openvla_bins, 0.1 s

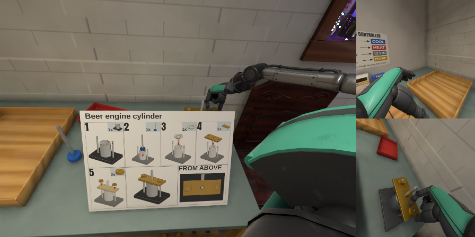R 147 -38 688, -5 76 65, -66 -52 55, 4, tips -3 33 125, 31 60 125, 6 44 75, -10 41 66, -21 40 60. L -500 186 274, -13 2 99, 84 53 10, 96, tips 15 12 123, 21 -106 124, 4 -106 125, -13 -107 122, -28 -104 102. Base. Head -41 37. Camera 555, 6 -75 -66

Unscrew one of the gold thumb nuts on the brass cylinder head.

128 128 128 128 128 128 36 133 125 128 123 131 128 128 128 128 128 128 128 128 128 128 128 128 128 128 128 128 255 128 128 128 128 128 128 128 128 128 128 128 128 128 128 128 128 128 128 128 128
